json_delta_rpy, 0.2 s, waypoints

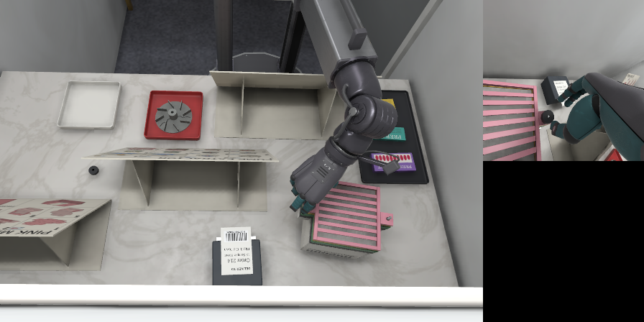R 834 12 216, 0 -1 -100, 67 -74 1, 38, tips 15 21 122, 24 74 123, 6 74 123, -8 30 71, -18 31 64. Base. Camera 1035 -163 902, -40 4 -92, 4 100 3

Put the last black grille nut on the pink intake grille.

{"arm": {"position": {"x": -6.3, "y": -31.0, "z": 38.0}, "rotation": {"roll": 0.0, "pitch": 0.1, "yaw": 0.0}, "grip": 0.40, "thumb": {"thumb_x": -0.1, "thumb_y": 0.4, "thumb_z": 0.3}, "index": {"index_x": 0.0, "index_y": -0.2, "index_z": 0.3}, "middle": {"middle_x": 0.0, "middle_y": -0.4, "middle_z": 0.2}, "ring": {"ring_x": 0.0, "ring_y": 0.0, "ring_z": 5.0}, "little": {"little_x": 0.0, "little_y": 1.0, "little_z": 2.0}}, "base": {"forward": 0.1, "left": -0.3, "turn_left": 0.0}}
